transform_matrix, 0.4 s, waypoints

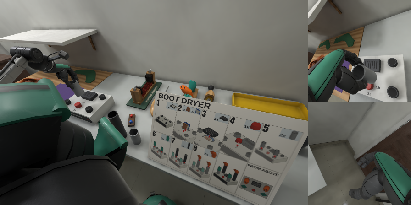R 438 -396 234, -1 1 -100, 82 -57 -1, 68, tips 15 5 124, 23 88 126, 6 88 125, -10 40 66, -21 39 60. L 153 748 219, 0 -1 -100, -56 -83 1, 36, tips 15 -21 124, 24 -72 125, 6 -72 125, -10 -42 56, -22 -42 51. Base. Head 46 38. Camera 117 62 534, 46 57 -68, 71 -69 -10
right matrix: 0.574 0.819 -0.006 0.438 0.819 -0.574 0.006 -0.396 0.002 -0.009 -1.000 0.234; gripper: 0.068; thumb: 0.015 0.005 0.124; index: 0.023 0.088 0.126; middle: 0.006 0.088 0.125; ring: -0.010 0.040 0.066; little: -0.021 0.039 0.060
left matrix: 0.830 -0.558 0.002 0.153 -0.558 -0.829 -0.014 0.748 0.009 0.011 -1.000 0.219; gripper: 0.036; thumb: 0.015 -0.021 0.124; index: 0.024 -0.072 0.125; middle: 0.006 -0.072 0.125; ring: -0.010 -0.042 0.056; little: -0.022 -0.042 0.051
base: 0.000 0.000 0.000
head: 0.803 0.665

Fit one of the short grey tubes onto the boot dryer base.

right matrix: 0.575 0.818 -0.006 0.437 0.818 -0.575 0.006 -0.397 0.001 -0.009 -1.000 0.234; index: 0.023 0.089 0.126
left matrix: 0.800 -0.599 0.000 0.094 -0.599 -0.800 -0.002 0.829 0.001 0.001 -1.000 0.191; gripper: 0.021; thumb: 0.017 -0.052 0.115; index: 0.022 -0.055 0.121; middle: 0.006 -0.056 0.120; ring: -0.011 -0.042 0.056; little: -0.021 -0.041 0.051
head: 0.802 0.664
